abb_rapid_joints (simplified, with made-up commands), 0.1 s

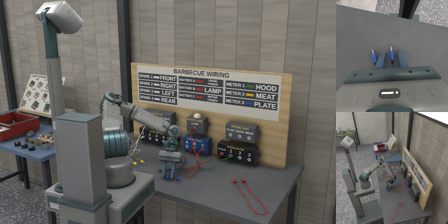R joints -40 76 -68 119 54 72 108, 365 -100 16, -53 -7 -85, -15 99 1, 32. Torso joints 550. Camera -1039 -737 773, 88 40 -27, 41 -91 -2
MoveAbsJ [-39.9,76.3,-67.8,118.7,54.2,71.8,108.4], v10, fine, tool0;
g_MoveTo 31.8;
Set_torso [550.1];

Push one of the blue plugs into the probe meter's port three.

g_MoveTo 0.0;
